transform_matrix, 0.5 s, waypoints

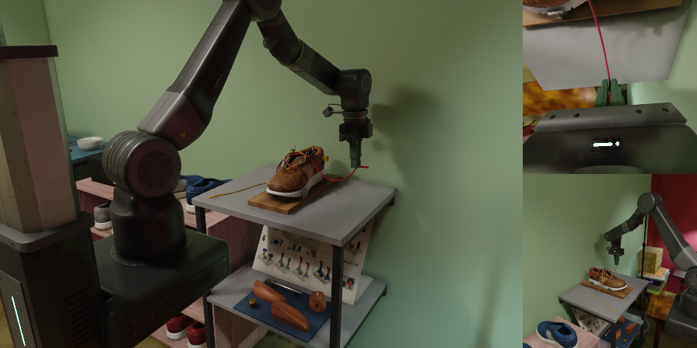R 624 -222 916, -1 -7 -100, 100 -3 0, 5. Base. Camera -422 -623 1253, 78 54 -32, 57 -82 -3
matrix: 0.034 0.999 -0.007 0.624 0.997 -0.034 -0.069 -0.222 -0.069 -0.005 -0.998 0.916; gripper: 0.005
base: 0.000 0.000 0.000

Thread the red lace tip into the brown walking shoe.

matrix: -0.029 1.000 -0.003 0.658 0.987 0.028 -0.158 -0.301 -0.158 -0.008 -0.987 1.002; gripper: 0.000
